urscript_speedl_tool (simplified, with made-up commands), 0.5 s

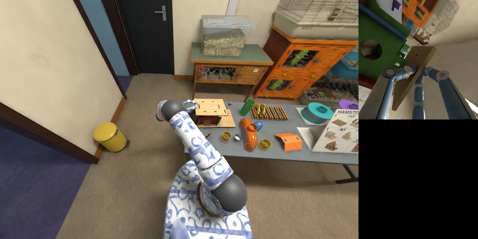R 117 623 568, 94 -5 35, -9 -99 9, 3, tips 0 -13 146, 4 6 144, -6 5 144. Base. Camera 783, 0 81 58, 100 0 0

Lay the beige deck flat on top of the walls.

speedl(in_tool([0.006, -0.032, 0.001, 0.02, -0.01, -0.01]), a=5)
rq_move(194)
set_thumb([0.000, 0.000, 0.000])
set_index([0.000, 0.000, 0.000])
set_middle([0.000, 0.000, 0.000])
set_base([0.000, 0.000, 0.000])
